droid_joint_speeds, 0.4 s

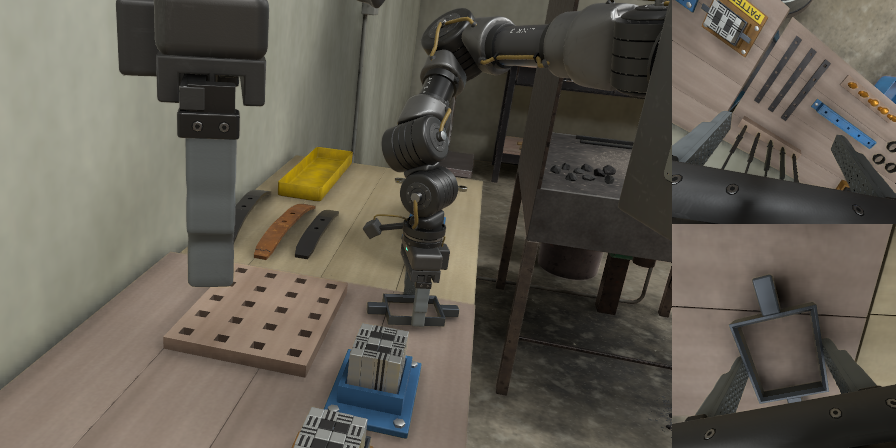R joints 80 72 -125 126 -53 -27 -38, 285 -432 19, 0 0 -100, -10 -99 1, 78. L joints 127 5 -129 67 -74 47 146, 614 155 406, 0 0 -100, 0 100 0, 110. Torso joints 812. Base. Camera 608 494 537, -17 -91 -36, -98 16 8

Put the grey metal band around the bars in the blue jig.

[0.27, 0.08, 0.11, 0.26, -0.39, 0.14, 0.45, 0.36, 0.00, 0.00, -0.01, -0.01, 0.00, 0.01, -0.01, 0.00, 0.000, 0.000, 0.000, 0.000]
